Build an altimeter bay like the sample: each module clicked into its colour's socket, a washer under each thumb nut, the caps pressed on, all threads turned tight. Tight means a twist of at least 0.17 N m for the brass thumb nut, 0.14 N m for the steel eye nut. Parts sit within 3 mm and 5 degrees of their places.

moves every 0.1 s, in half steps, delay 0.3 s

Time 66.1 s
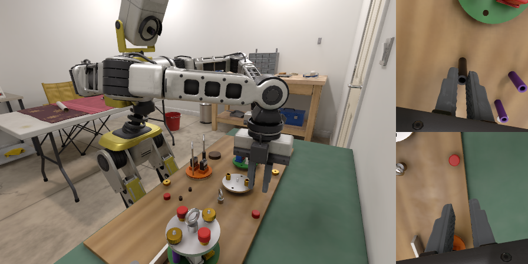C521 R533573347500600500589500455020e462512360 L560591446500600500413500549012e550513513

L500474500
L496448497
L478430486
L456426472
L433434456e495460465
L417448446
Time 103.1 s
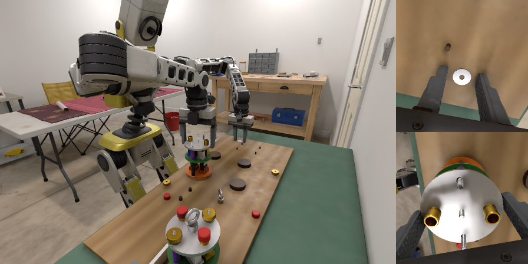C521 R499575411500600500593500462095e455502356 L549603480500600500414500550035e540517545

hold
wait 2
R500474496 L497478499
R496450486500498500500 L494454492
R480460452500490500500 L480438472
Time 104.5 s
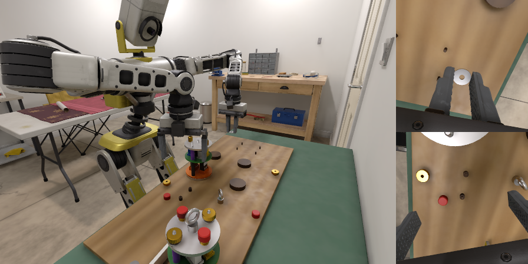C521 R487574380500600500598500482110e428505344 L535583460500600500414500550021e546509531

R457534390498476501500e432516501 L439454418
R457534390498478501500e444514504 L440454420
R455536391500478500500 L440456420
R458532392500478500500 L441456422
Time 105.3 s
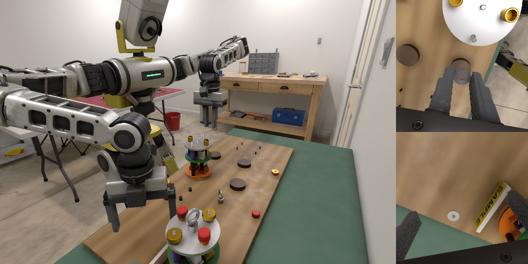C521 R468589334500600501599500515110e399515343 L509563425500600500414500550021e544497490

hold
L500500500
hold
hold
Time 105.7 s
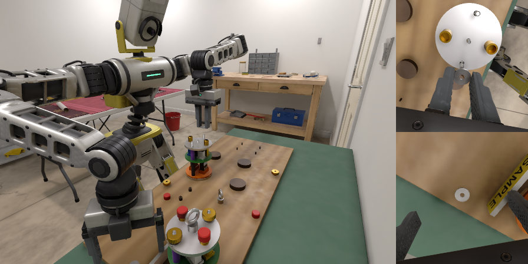C521 R464594324500600500598500522110e398517343 L504561418500600500414500550021e540495479

hold
L501518502
L504534503
L502532504
L501522502
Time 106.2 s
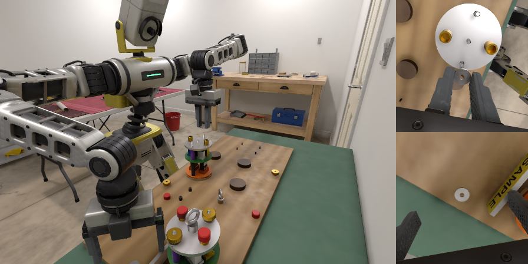C521 R464594324500600500598500522110e398517343 L504561418500600500414500550021e540496479

L500516500
L500514500
L500508500
hold
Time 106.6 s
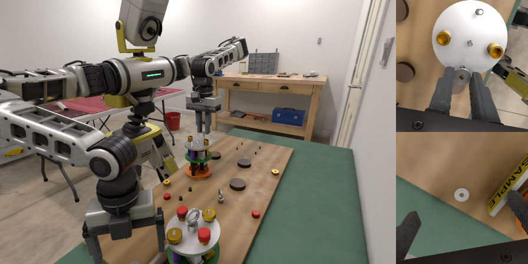C521 R464594324500600500598500522110e398517343 L504567419500600500414500550021e541498479

hold
R500500500500500500460 L500514500
R500504500502500499460 L500528500
R501522502502500499460 L500522500e500504496
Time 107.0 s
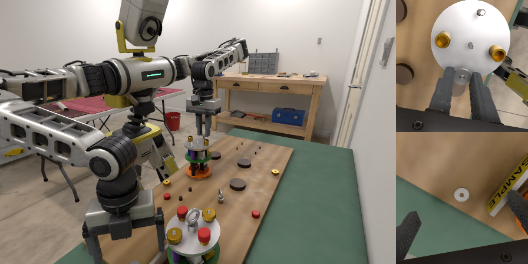C521 R464594324500600500598500522110e398517343 L504569419500600500414500550021e541499479

R499538503500500500460
R499544503500500500468 L500500500
R501540502
R500524500
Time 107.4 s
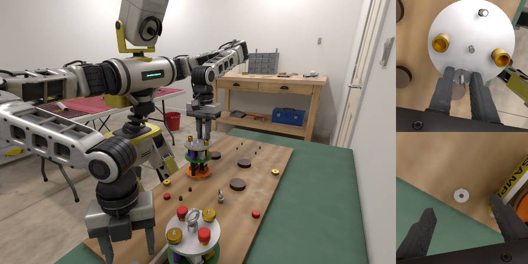C521 R464595324500600500598500522068e399517343 L504573419500600500414500550021e541501478

R500508500
hold
hold
R498502501500500500464 L500500500500500500515
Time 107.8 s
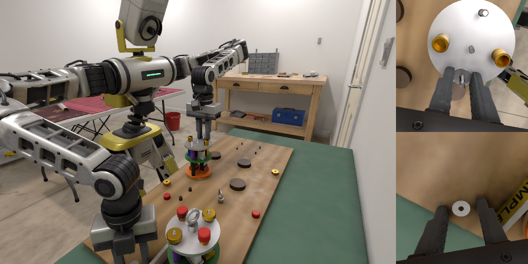C521 R464603324500600500598500522036e401519342 L504573419500600500414500550021e541500478

hold
R500502500
hold
hold
hold
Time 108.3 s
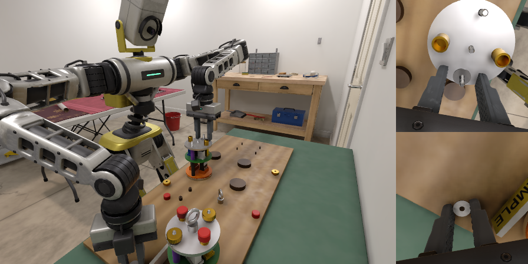C521 R464603325500600500598500522021e401519342 L504573419500600500414500550036e541500478

R501476502 L502476499
R504450509 L508452498500498500500
R516434539 L534446493500494500500
R528434569 L565460487500488500500
R535442588 L586498482500486500500
R537450598e525478497 L594534480500486500500
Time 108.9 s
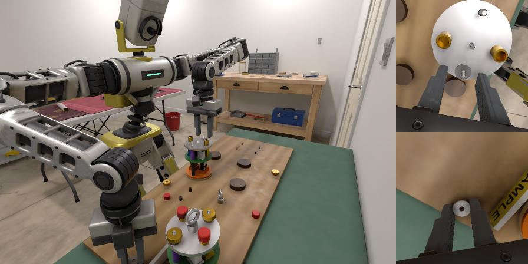C521 R464598325500600500598500522020e399518343 L505568418500600500413500550036e541498479

R539456601e538476496 L597554481500484500500
R540456603e547478496 L597556481500484500500
R540456603e556476498 L597558481500484500500
R539456601e562474500 L594558480500484500500
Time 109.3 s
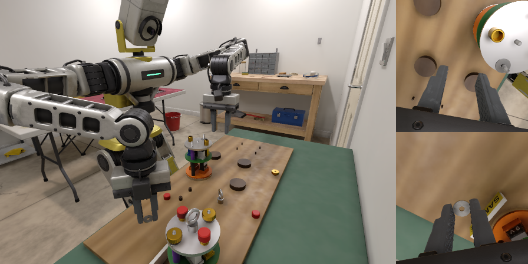C521 R471586343500600500598500522020e401514343 L521566415500600500409500542036e543500483

R539456601e571470504 L596558479499484498500
R540456603e577470508 L594558480499486498500
R540456603500500500500e582466515 L593556481499486498500
R539456601e586460524 L586552482499486498500
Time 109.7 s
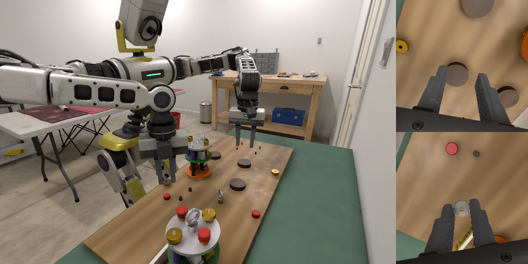C521 R480575367500600500598500522020e416507342 L544580411499600500404499529036e544511480

R538456599 L566546485499488498500
R537460593 L541538489
R528476573 L519522493497498499500
R519492551
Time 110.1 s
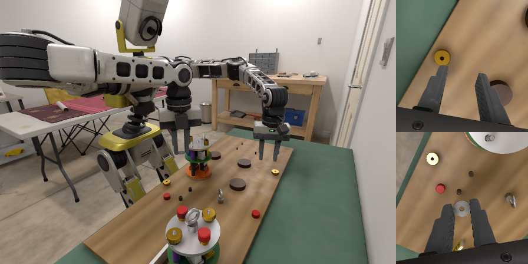C521 R488567386500600499598500522020e429501345 L561590407499600501402499520036e542519474

R510500526
hold
hold
hold
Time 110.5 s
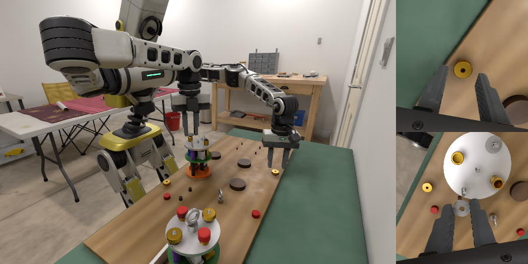C521 R494561402500600499598500522020e444496352 L567596406500600500401500517036e540523471

hold
R498516496
R497532495
R498532496
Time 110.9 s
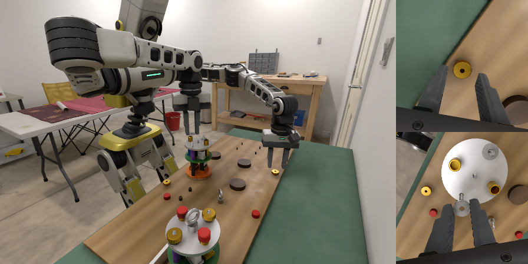C521 R494561403500600500598500522020e444496352 L567595406500600500401500517036e540523471

R501522497
R500516500
R500514500
hold
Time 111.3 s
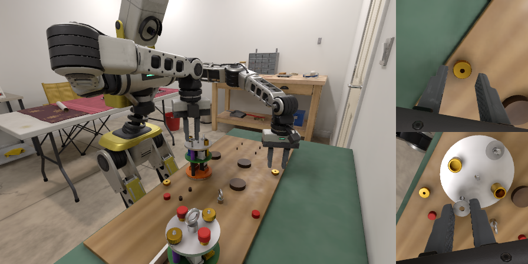C521 R494567403500600500598500522020e445499351 L567595406500600500401500517036e540523471

R500504500
hold
hold
R500514500 L500514500500500500503
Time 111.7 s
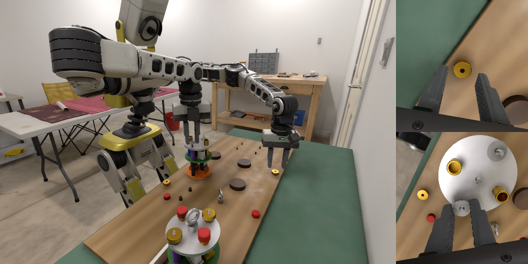C521 R494569403500600500598500522020e445500351 L567595406500600500401500517036e540523471

R500526500 L498528501
R500522500 L498534501
L498528501
L500516500
hold
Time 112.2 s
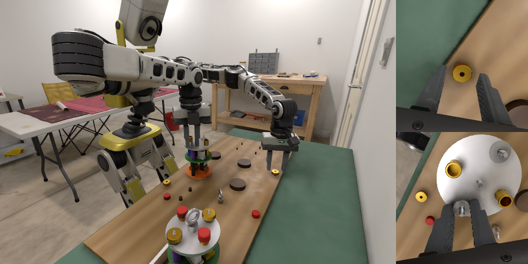C521 R494572403500600500598500522020e446502351 L567599406500600500401500517039e540525471

hold
hold
R502500499500500500516 L501500502500500500461
hold
R500500500 L500500500
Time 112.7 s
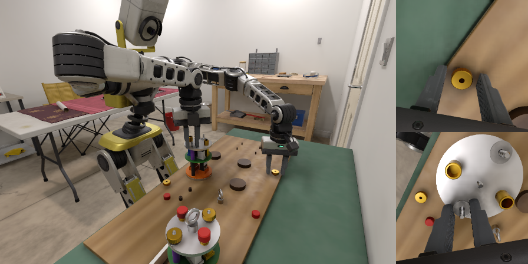C521 R494573403500600500598500522020e446502351 L567602406500600500401500517039e539527470

hold
hold
hold
hold
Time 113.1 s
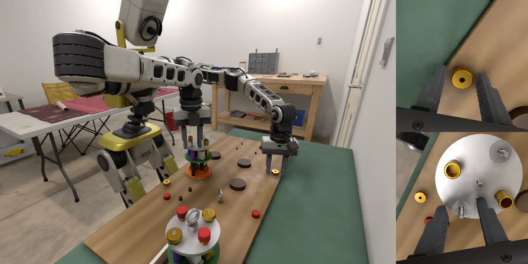C521 R494573403500600500598500522036e446502351 L567602406500600500401500517039e539527470

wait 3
R499484498 L498476501502496499500
R498468496500502500500e489478501 L490450502502490499500
R492460488500510500500 L466430507500464500500
R488464479503520501500 L437428512498436501500
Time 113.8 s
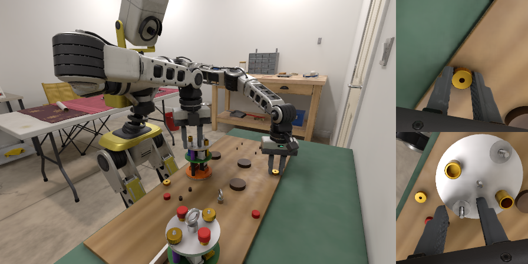C521 R494572403500600500598500522036e446502351 L567602406500600500401500517024e539527470

R484474470513526500500 L421436515500418500500
R480484467525530502500 L411446517501410502500e508440527
R480490467538534500500 L407450517501404502500
R481492469546536498500 L405448518501402502500
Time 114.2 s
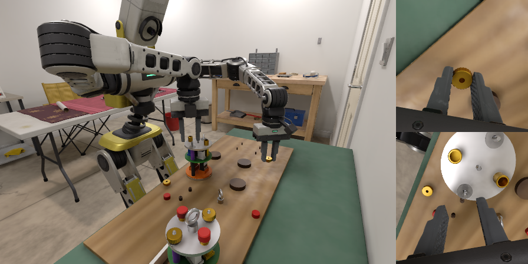C521 R492565399500600502599500512036e442498350 L558588408501600499401501484024e543518476

R484500470550538494500 L403448519501402502500
R488510475553536491500 L403448519501400502500
R494524483558532486500 L403448519501400502500
R499532494559526484500 L404448516501400502500
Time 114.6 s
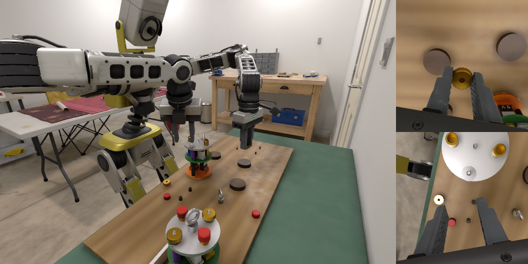C521 R488563392506594534599499483036e419508342 L536575412501600500442500419024e543502482

R504536503557520480500 L406448516501402502500e472436491
R506536508556514478500 L408452517500408500500
R507538510555512476500 L427468514500426500500
R507538510552510475500 L451488510501448502500
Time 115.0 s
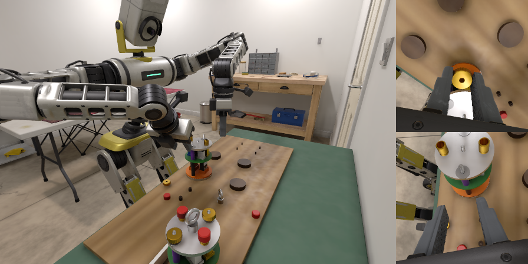C521 R487568390524574563594500465036e405517342 L518566416500600500502500400024e541494482

R506536508548508475500 L476498505501472502500
R506534508544508477500e513546505
R504530505537506480500e516544506
R504524503532504483500e519544507
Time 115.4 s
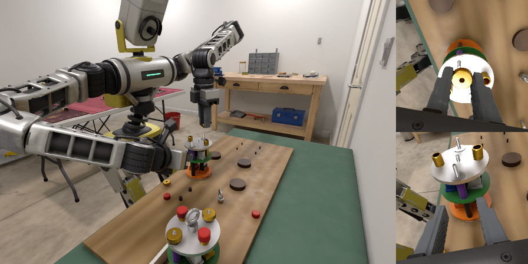C521 R488576392540539583590500457036e399527343 L504560418500600500547500412024e535483480

R503514501519502489500
R501504502
hold
hold
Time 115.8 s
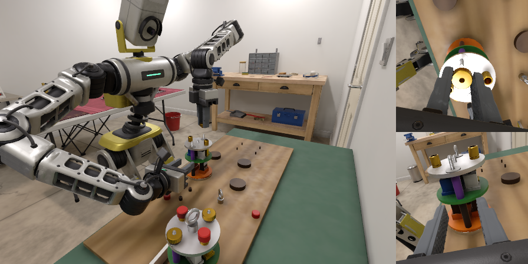C521 R489582392546510588588500453036e402537345 L504560418500600500549500413024e534483480

R500500500500500500540
R500500500500500500540
R500500500500500500540
R500500500501500502540
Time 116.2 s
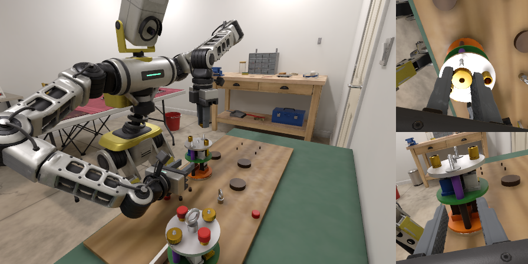C521 R489582392547509588588500453036e403538345 L504560418500600500549500413024e534483480

hold
R500500500500500500500
hold
hold
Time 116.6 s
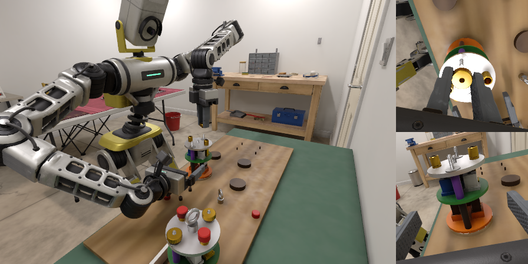C521 R489582392547509588588500453109e403538345 L504560418500600500549500413024e534483480

R501500502
R509502518
R520506537
R529510553
R533510560
R530510559
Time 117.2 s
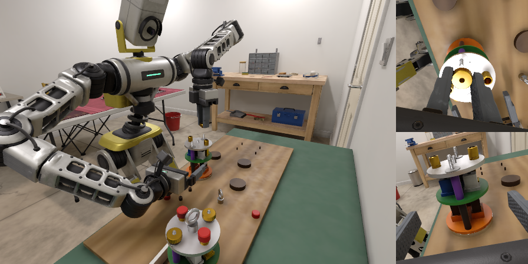C521 R490582394547509588588500453109e403539345 L504560418500600500549500413024e534483480

R527508553
R521506541
R515504528
R509502514
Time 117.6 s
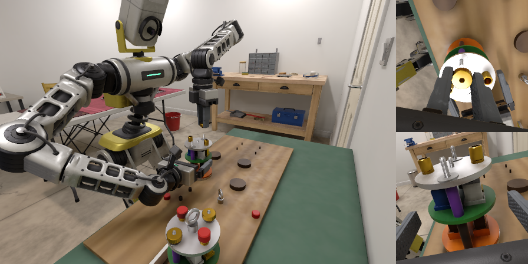C521 R496584406546509588588500453109e409543346 L504560418500600500549500413024e534483480

hold
hold
R499500498500500500460
R500500500500500500460
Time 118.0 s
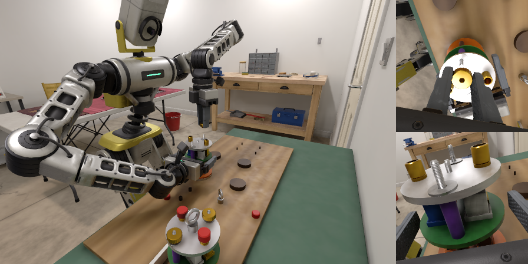C521 R500585412546509588588500453109e413546347 L504560418500600500549500413024e534483480

R500502500500500500460
R500500500500500500490
R500500500500500500490
R500500500500500500490
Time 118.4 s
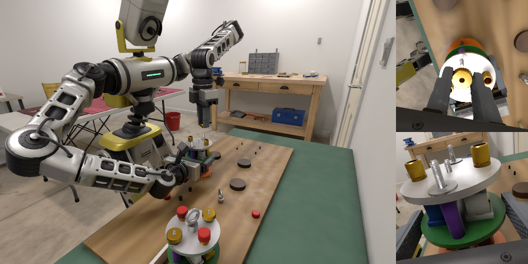C521 R500585412547509588588500453094e413546347 L504560418500600500549500413024e534483480

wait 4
L500516500500460500500
L500532500500428500500
L500532500500444500500
L500522500
L500516500
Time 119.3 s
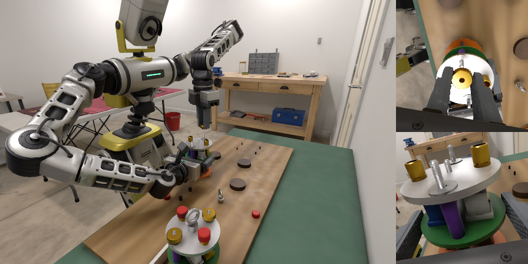C521 R500585412546509588588500453094e413546347 L504562418500600500564500423024e534483479

L500514500500500500500
hold
hold
hold
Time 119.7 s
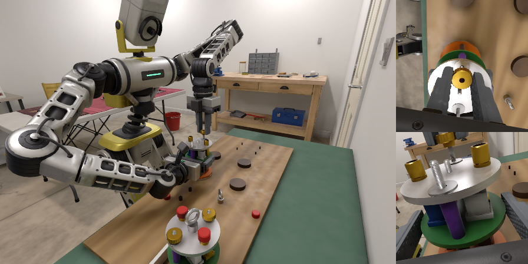C521 R500585412546509588588500453094e413546347 L504567418500600500576500435024e533483477

L500506500
L500514500
L500514500
L500510500500508500500
L500504500500546500500
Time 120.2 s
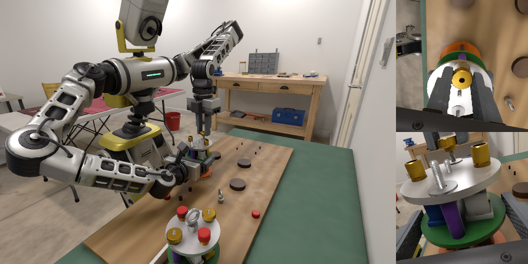C521 R500585412546509588588500453094e413546347 L504568418500600500576500435024e533484477

L497502499500590500500
L499502498500612500500
L499502498500616500500
L499502498500616500500
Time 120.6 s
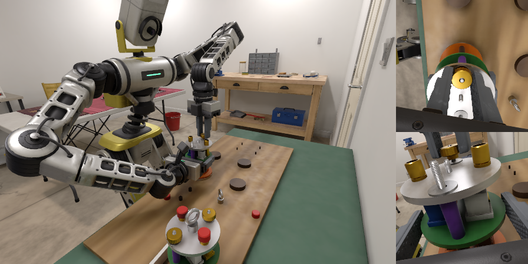C521 R500585412546509588588500453094e413546347 L504570418500600500567500426024e534486476

L499502498501616502500
L497502499501616502500e510520502
L497502499500618500500
L497502499500618500500
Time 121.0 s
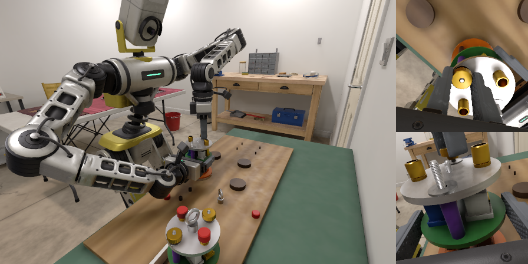C521 R500585412546509588588500453094e413546347 L504570418501600500491500400024e537491477

L499502498501618502500
L500502500501616502500
L500502500500616500500
L499502498500616500500e504514500
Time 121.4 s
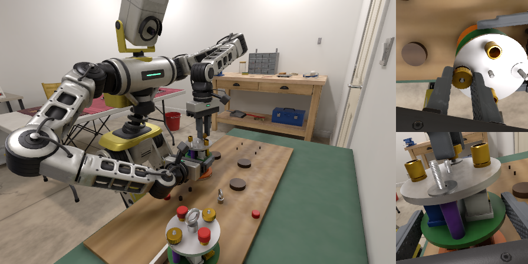C521 R500585412546509588588500453094e413546347 L504570418501600500419501441024e539495478

L499502498500616500500
L499502498500616500500
L499502498500616500500
L499502498500616500500
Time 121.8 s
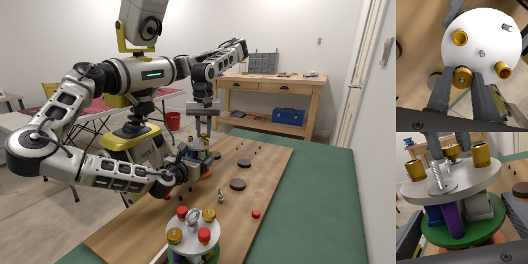C521 R500585412546509588588500453094e413546347 L504570418500600500402500522024e541500478

L499502498500616500500e503510501
Re504496498 L499502498500616500500
L499502498501616502500
L500502500501616502500
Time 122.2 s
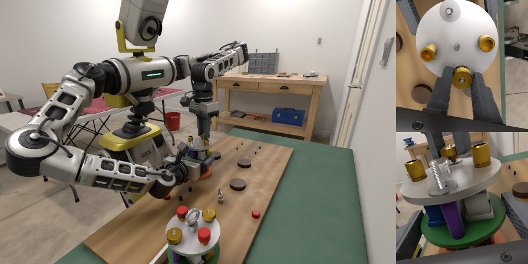C521 R500585412547509588588500453094e413546347 L504570418500600500452500588024e542503478

L498502501500616500500
L498502501500616500500
L499502498500616500500e503510501
L499502498500616500500
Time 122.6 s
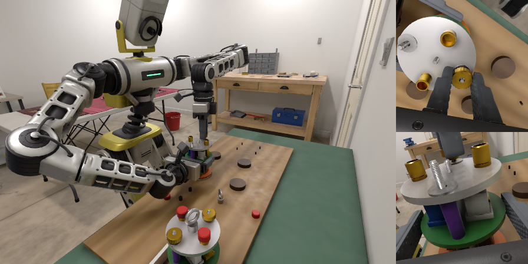C521 R500585412547509588588500453094e413546346 L504570418500600500534500594024e542506478

L499502498500616500500
L500502500500616500500
L498502501500608500500
L497502499500568500500
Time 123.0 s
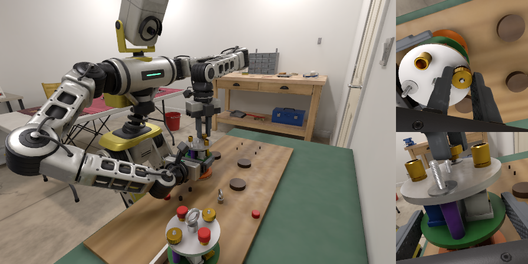C521 R500585412546509588588500453094e413546346 L504570418500600500593500537024e543508478

L497502499500526500500
hold
hold
L500500500500500500500
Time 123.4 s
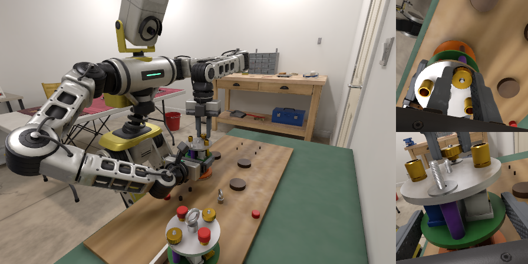C521 R500585412546509588588500453094e413546346 L504571418500600500594500466024e543510478

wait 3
L499502498500454500510
L497502499500406500500
L500502500500388500500
L500500500500388500500
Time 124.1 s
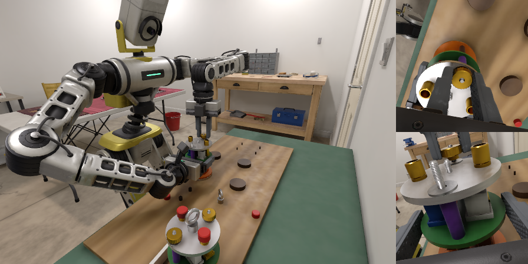C521 R500585412546509588588500453094e413546346 L504571418500600500594500465024e543510479

L500500500500386500500
L500500500500386500500e497486499
L501500502500386500500
L500500500500386500500
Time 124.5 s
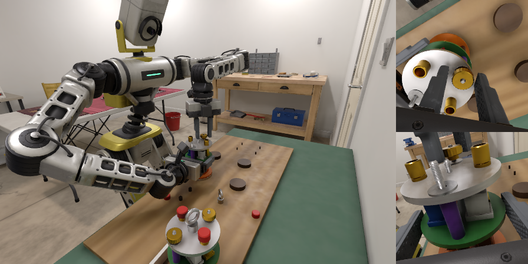C521 R500585412546509588588500453094e413546346 L504571418500600500593500537034e543510478

L500500500500388500500
L500500500500388500500
L500500500498386501500e499488503
L500500500498386501500
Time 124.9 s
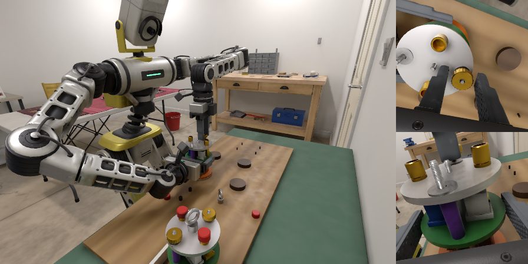C521 R500585412546509588588500453094e413546346 L504571418500600500535500594034e543507478

L500500500500388500500
L500500500500388500500
L500500500500386500500e496482500
L500500500500386500500
